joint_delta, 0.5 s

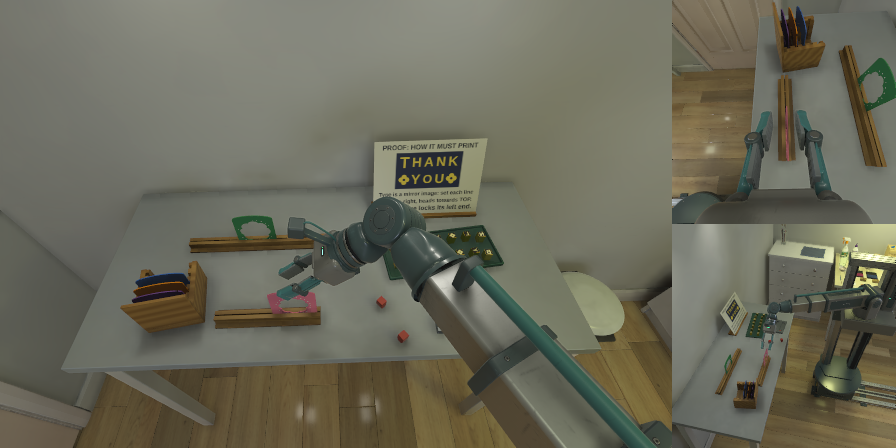R joints 65 89 82 87 46 -70 106, 485 -573 148, 76 -1 -65, -1 -100 0, 30. Torso joints 620. Camera 405 -271 668, -2 -64 -77, -100 4 -2

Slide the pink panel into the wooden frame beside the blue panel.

R501495499499498503500500
